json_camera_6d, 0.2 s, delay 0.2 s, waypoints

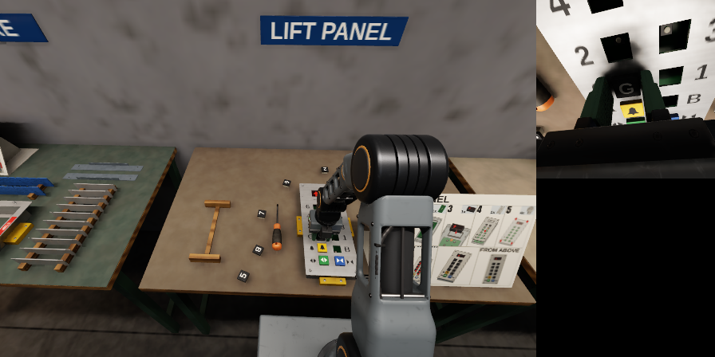R 178 190 796, 0 69 72, 100 4 -4, 36. Base. Camera 758, 0 -70 -72
{"arm": {"position": [0.178, 0.190, 0.796], "rotation": [0.053, -0.720, 0.692, 0.999, 0.038, -0.038], "gripper": 0.036}, "base": [0.000, 0.000, 0.000]}

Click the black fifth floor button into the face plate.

{"arm": {"position": [0.085, 0.204, 0.749], "rotation": [-0.365, -0.671, 0.646, 0.931, -0.263, 0.252], "gripper": 0.046}, "base": [0.000, 0.000, 0.001]}
